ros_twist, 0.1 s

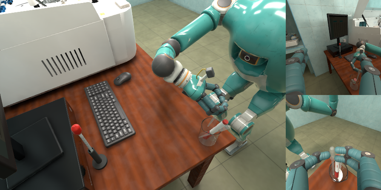R 469 162 188, -54 68 -49, 75 65 8, 8, tips 0 -15 129, 12 11 130, -12 9 131. L 418 342 404, 91 -41 -7, -42 -89 -16, 126, tips 0 75 145, 12 -74 147, -12 -74 147. Camera 811 350 611, -25 -64 -73, -88 46 -10

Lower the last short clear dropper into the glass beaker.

right_twist: {linear: {x: 0.008, y: -0.005, z: -0.114}, angular: {x: 0.00, y: 0.00, z: 0.00}}
right_gripper: {position: 0.000}
right_thumb: {thumb_x: 0.000, thumb_y: 0.000, thumb_z: 0.000}
right_index: {index_x: 0.000, index_y: 0.000, index_z: 0.000}
right_middle: {middle_x: 0.000, middle_y: 0.000, middle_z: 0.000}
left_twist: {linear: {x: 0.000, y: 0.000, z: 0.000}, angular: {x: 0.00, y: 0.00, z: 0.00}}
left_gripper: {position: 0.126}
left_thumb: {thumb_x: 0.000, thumb_y: 0.000, thumb_z: 0.000}
left_index: {index_x: 0.000, index_y: 0.000, index_z: 0.000}
left_middle: {middle_x: 0.000, middle_y: 0.000, middle_z: 0.000}
